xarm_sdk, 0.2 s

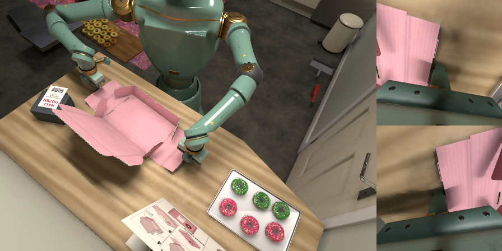R 392 -321 13, -1 0 -100, 46 89 0, 0. L 650 174 12, 0 -1 -100, 46 89 -1, 0. Base. Camera 1021 161 873, -53 -2 -85, -18 98 8
right.set_servo_cartesian([391.7, -321.3, 13.4, -179.8, -0.5, 152.4])
right.set_gripper_position(0)
left.set_servo_cartesian([650.1, 174.1, 12.1, -179.6, 0.3, 152.9])
left.set_gripper_position(0)
base.move(0.0, 0.0, 0.0)

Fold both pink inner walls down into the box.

right.set_servo_cartesian([394.4, -316.0, 18.1, -179.9, -0.4, 152.4])
left.set_servo_cartesian([646.6, 168.0, 15.9, -179.6, 0.4, 152.9])
base.move(-0.1, 0.0, 0.0)
